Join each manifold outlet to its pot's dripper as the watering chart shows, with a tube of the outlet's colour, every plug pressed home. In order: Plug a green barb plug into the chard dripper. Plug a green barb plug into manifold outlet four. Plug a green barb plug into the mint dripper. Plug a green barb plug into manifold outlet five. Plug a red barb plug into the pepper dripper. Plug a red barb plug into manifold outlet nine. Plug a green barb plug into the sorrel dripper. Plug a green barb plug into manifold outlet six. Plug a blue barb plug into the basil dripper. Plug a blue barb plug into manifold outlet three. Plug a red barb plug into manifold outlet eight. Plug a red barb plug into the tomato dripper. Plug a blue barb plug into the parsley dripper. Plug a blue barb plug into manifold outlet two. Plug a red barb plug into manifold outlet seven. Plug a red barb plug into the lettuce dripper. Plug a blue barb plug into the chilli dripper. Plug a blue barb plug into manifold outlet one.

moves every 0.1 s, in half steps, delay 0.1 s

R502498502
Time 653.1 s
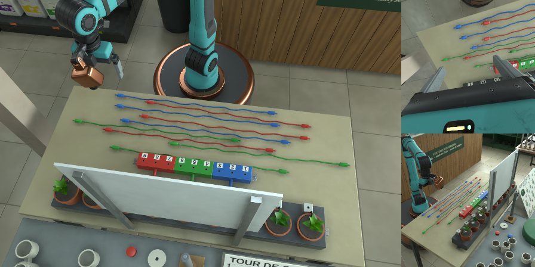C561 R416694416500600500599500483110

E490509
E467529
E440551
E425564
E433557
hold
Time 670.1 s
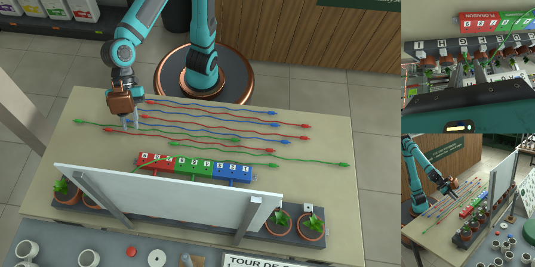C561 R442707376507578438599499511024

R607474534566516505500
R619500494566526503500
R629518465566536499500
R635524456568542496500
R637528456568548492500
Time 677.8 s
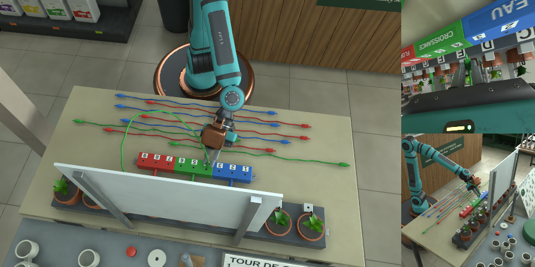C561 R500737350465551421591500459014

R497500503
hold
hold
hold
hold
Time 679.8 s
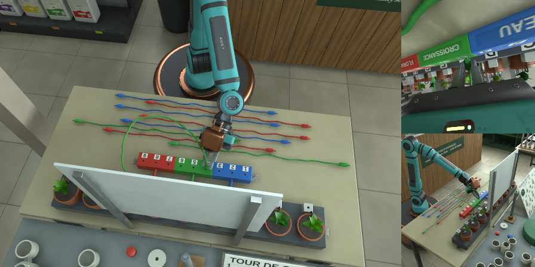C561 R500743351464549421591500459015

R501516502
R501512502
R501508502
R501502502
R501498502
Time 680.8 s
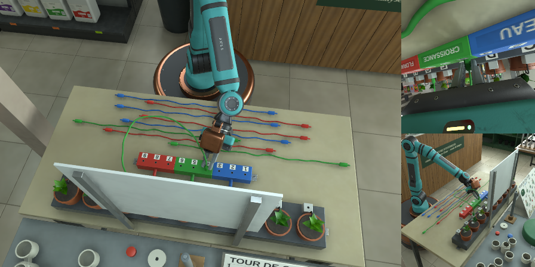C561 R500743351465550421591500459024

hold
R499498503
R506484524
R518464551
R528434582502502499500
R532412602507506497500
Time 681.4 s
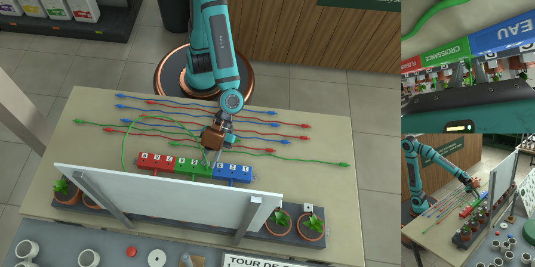C561 R502740356465550421591500459024

R530400611516514493500
R531394615525522486500
R549400605532530480500
R578412590540536474500
R612444552544542469500
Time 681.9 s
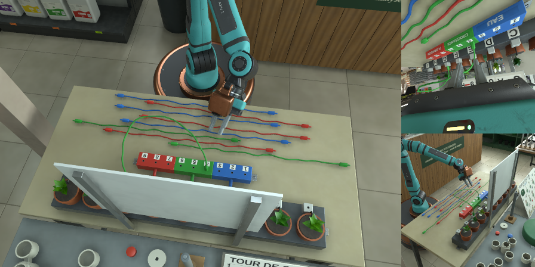C561 R510719379459564435584499446024

R638480508546546464500
R653512473545550457500
R657526456544552453500
R657532454541554448500
R657534455538554443500
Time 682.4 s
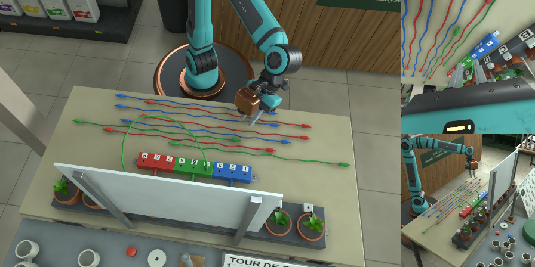C561 R540717379467591474560499420024

R659536456532556439500
R661536456528556435500
R663538458521554435500
R666538458515552435500
R666538460510550439500
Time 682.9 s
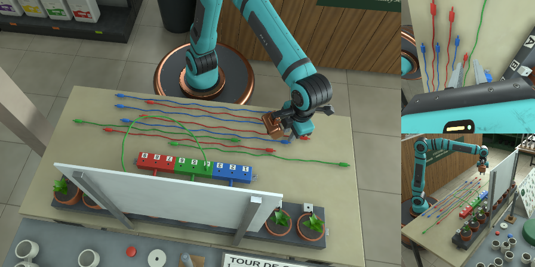C561 R575725369507600501522500403024

R669536459505546442500
R663542460502540448500
R656548461498536456500
R630556468497526468500
R597558476497518478500
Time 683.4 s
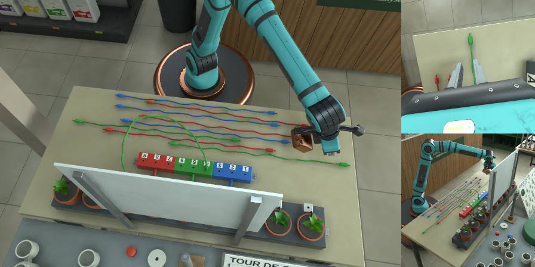C561 R611734361544590496491500400024

R557546484
R529528490
R510510497500502498500
hold
hold
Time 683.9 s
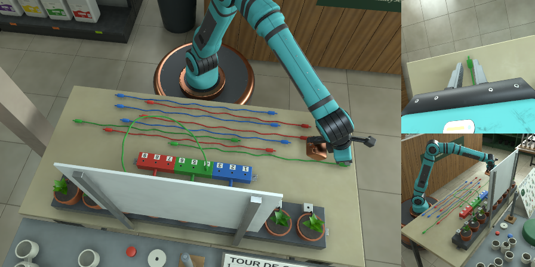C561 R622742358549587493485500401024

hold
hold
R500520500
R502540500
R502554500500498500500
R502550502
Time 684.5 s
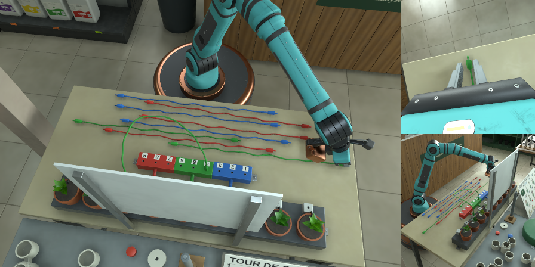C561 R622748358549587493486500401024

R498534502
R498522502
hold
R498502500500500500475
hold
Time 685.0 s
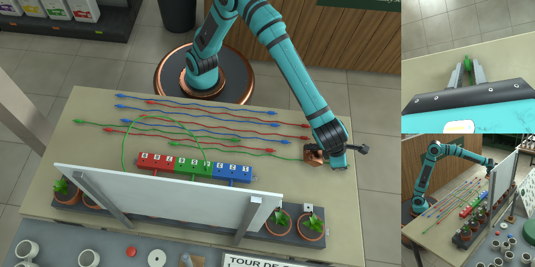C561 R622754358549587493486500401017

hold
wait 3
R498462502500498502500
R494424499499492510500
R471388492502478526500
R441382481502464544500
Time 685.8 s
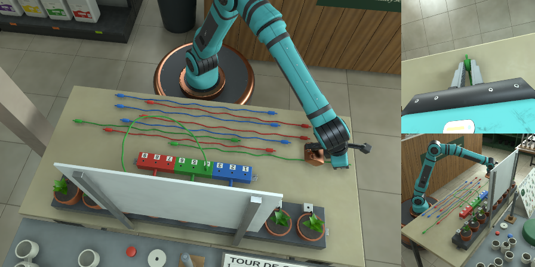C561 R622746357547588494489500401015

R409400470499454558500
R393426463494448564500
R390448463489446568500
R394458464483444568500
R398464468478444567500
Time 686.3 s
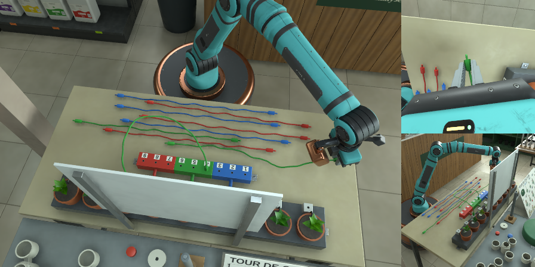C561 R602729350506600500525499403014

R402466470472444565500
R403466474466444562500
R404468476460444561500
R402468477455444557500
R399470472449444552500
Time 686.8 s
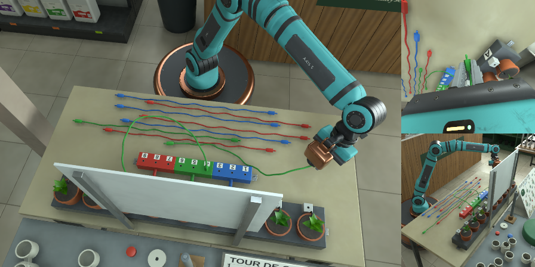C561 R581722344465589472563500422014

R394474460446444546500
R395482443445444541500
R411500412451452532500
R432522389460462523500
R457546398476476514500
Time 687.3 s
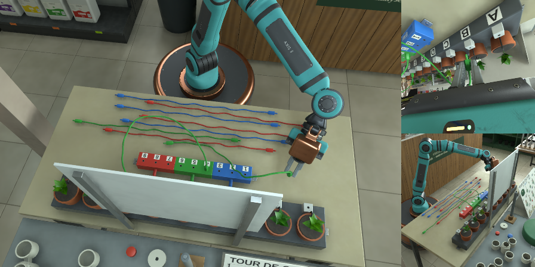C561 R560719331461558428588500453014

R474558426
R486544465
R492526486
hold
hold
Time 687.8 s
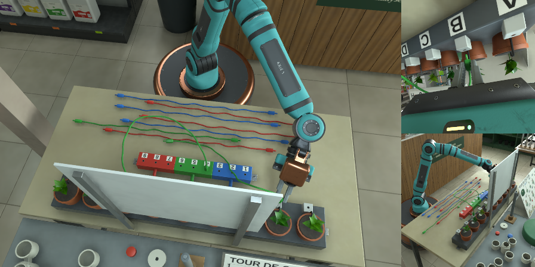C561 R555728318465550421591500459014

hold
hold
hold
hold
R498498501
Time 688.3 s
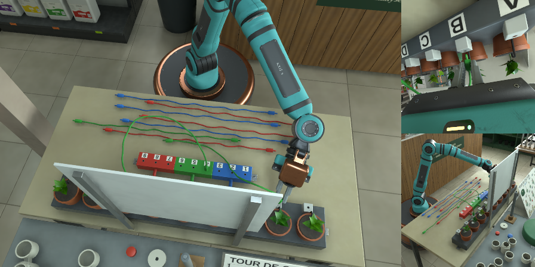C561 R555728318465550421591500459014

R499502503
R500506504
R500510504
R499510503
R499512503
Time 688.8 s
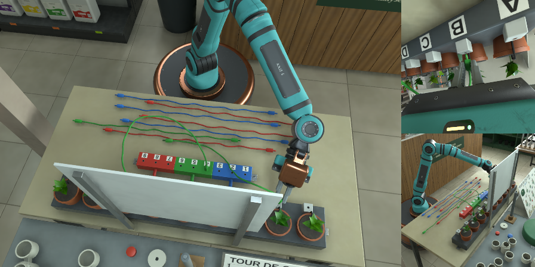C561 R555730318465550421591500459014

R499510503
R499512503
R499514503
R499516503
R499516503
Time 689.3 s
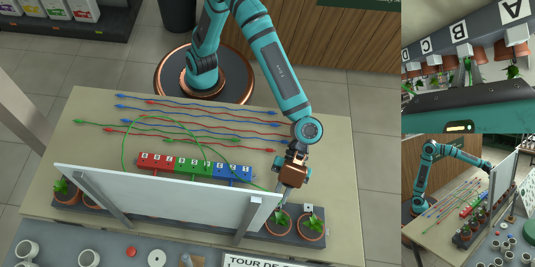C561 R555732318465549421591500459014

R499520503
R499522503
R498524501
hold
R498514501
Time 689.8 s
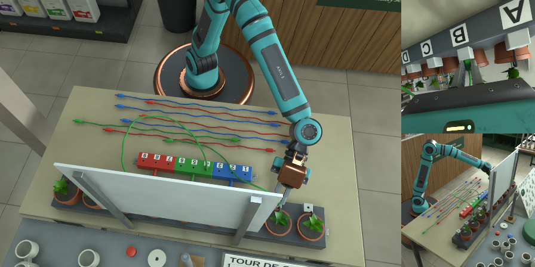C561 R555733318464548420591500460014

R498510501
R499504503
R499500503
hold
R499498503
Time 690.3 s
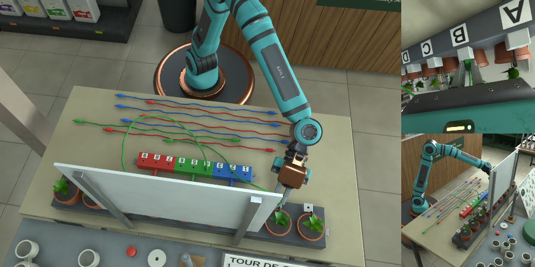C561 R555733318465549421591500459014

hold
hold
R499496503500500500500
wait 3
R499496503500500500510
hold
hold
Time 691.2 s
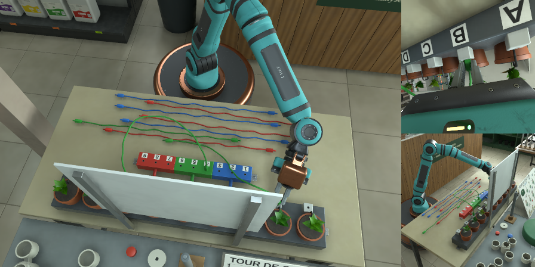C561 R555733318464550421591501459024

hold
R502492510499500498500
R512476536501500497500
R524454568503500497500
R533430604507500497500
R537416622515500493500
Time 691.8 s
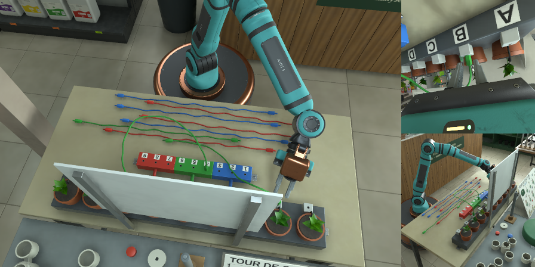C561 R559727327465551422591500459024

R534408631529500487500
R532406635542500481500
R522408639553500476500
R506420640560498473500
R464446634567492472500
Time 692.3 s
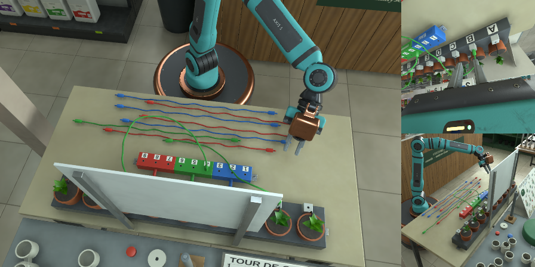C561 R565708357473576441591500459024

R421478623570484471500
R387510601573474473500
R372530585573466477500
R365542575574458482500
R365546572573452487500
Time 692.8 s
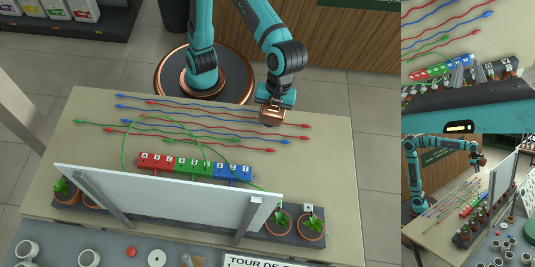C561 R543710379496599486598501479024

R363546575572448492500
R363548578568446499500
R361550584566442504500
R360548588560438510500
R357546590549436512500
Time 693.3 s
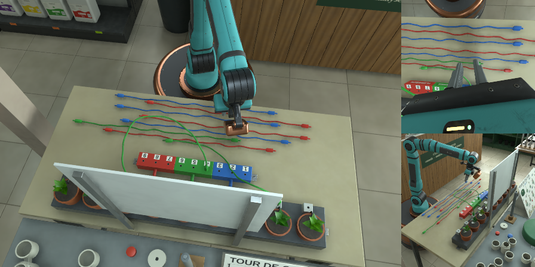C561 R513721396493594534598500521024

R357544592534436513500
R356542590520438511500
R357542574508442506500
R361548529503444504500
R377552472501448503500
